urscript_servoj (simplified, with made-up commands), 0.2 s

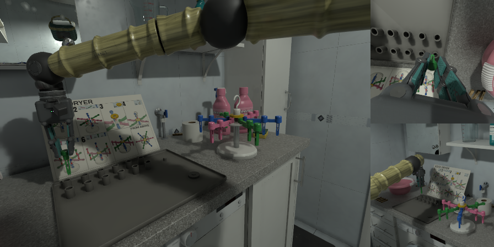R joints 97 -3 67 43 112 79 -120, 960 138 135, 2 0 -100, 29 96 0, 20. Torso joints 752. Base. Camera 326 224 307, 71 -66 -22, -69 -72 -5
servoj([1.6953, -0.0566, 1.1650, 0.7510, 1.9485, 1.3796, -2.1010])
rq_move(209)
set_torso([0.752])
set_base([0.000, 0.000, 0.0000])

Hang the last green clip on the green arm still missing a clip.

servoj([1.7496, 0.0453, 1.1510, 0.9024, 1.9613, 1.3676, -1.9825])
rq_move(255)
set_base([0.000, 0.000, 0.0001])
